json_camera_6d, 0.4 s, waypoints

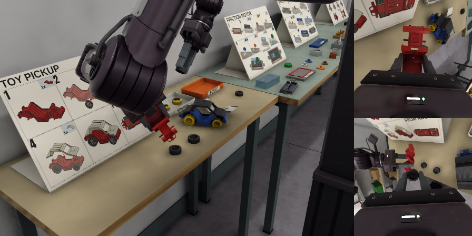R 17 -151 987, -39 91 -11, 34 25 90, 32. L -54 7 954, 38 53 76, 78 -62 4, 49. Base. Camera 536, -2 -90 -45
{"right": {"position": [0.017, -0.151, 0.987], "rotation": [-0.855, -0.314, 0.413, 0.343, 0.255, 0.904], "gripper": 0.032}, "left": {"position": [-0.054, 0.007, 0.954], "rotation": [-0.494, -0.582, 0.646, 0.784, -0.619, 0.041], "gripper": 0.049}, "base": [0.000, 0.000, 0.000]}

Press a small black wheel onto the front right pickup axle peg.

{"right": {"position": [0.000, -0.138, 1.006], "rotation": [-0.746, -0.245, 0.619, 0.539, 0.325, 0.777], "gripper": 0.015}, "left": {"position": [-0.030, -0.019, 0.985], "rotation": [-0.762, -0.314, 0.567, 0.443, -0.891, 0.102], "gripper": 0.032}, "base": [0.000, 0.000, 0.000]}
